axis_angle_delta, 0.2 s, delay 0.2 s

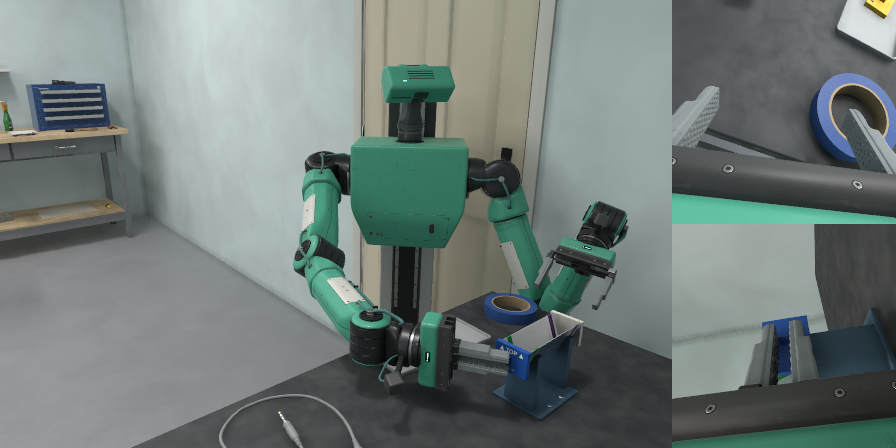R 826 175 900, 21 98 1, 0 0 -100, 11. L 470 359 870, 64 -47 -61, -52 -85 11, 110. Camera 1533 51 1327, -94 -17 -29, -18 98 -1

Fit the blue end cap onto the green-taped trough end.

right position: -0.5 0.3 -0.1; rotation: -0.64 0.77 0.00 0.5; gripper: 0.0
left position: 0.0 0.0 0.0; rotation: 0.67 -0.74 -0.04 0.1
